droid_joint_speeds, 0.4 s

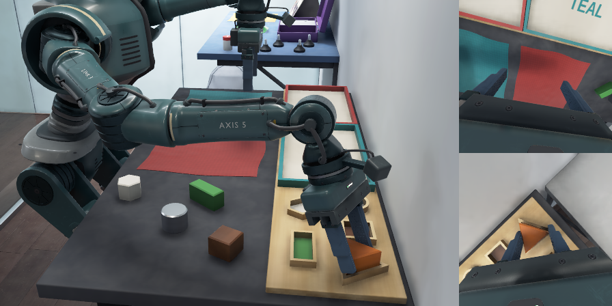R joints 76 53 -62 50 63 -75 24, 617 -557 45, 35 -21 -91, -49 -87 1, 50. L joints 102 5 -84 85 102 -98 82, 413 -56 155, 0 0 -100, 0 -100 0, 110. Torso joints 323. Base. Camera 517 -1148 482, -13 89 -43, 99 14 -1

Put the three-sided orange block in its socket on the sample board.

[-0.01, -0.01, 0.01, -0.03, 0.01, 0.01, -0.02, 0.43, 0.00, 0.00, 0.00, -0.01, 0.00, 0.00, 0.00, 0.00, 0.000, 0.000, 0.000, 0.000]
